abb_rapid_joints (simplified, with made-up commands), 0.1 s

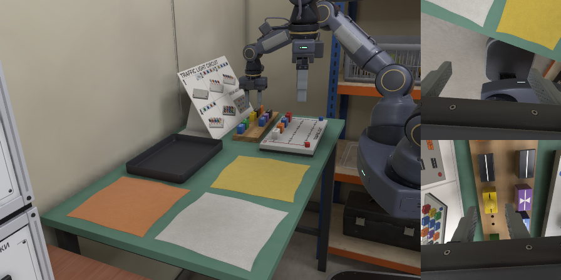R joints 19 43 -6 65 -15 64 84, 550 -441 90, 0 0 -100, -98 19 0, 40. L joints -30 2 -14 97 -19 86 19, 369 210 323, 0 0 -100, 0 -100 0, 110. Torso joints 495. Base. Camera 390 1112 550, 21 -91 -37, -98 -20 -4
T_ROB_R: MoveAbsJ [19.1,43.3,-6.3,65.4,-15.4,63.9,83.6], v10, fine, tool0;
T_ROB_R: g_MoveTo 39.7;
T_ROB_L: MoveAbsJ [-30.3,2.4,-13.7,97.4,-18.7,86.4,18.8], v10, fine, tool0;
T_ROB_L: g_MoveTo 110.0;
Set_torso [495.1];
Set_base [0.0,0.0,0.0];

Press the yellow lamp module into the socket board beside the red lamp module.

T_ROB_R: MoveAbsJ [20.0,45.7,-6.6,66.3,-15.4,60.2,83.6], v200, fine, tool0;
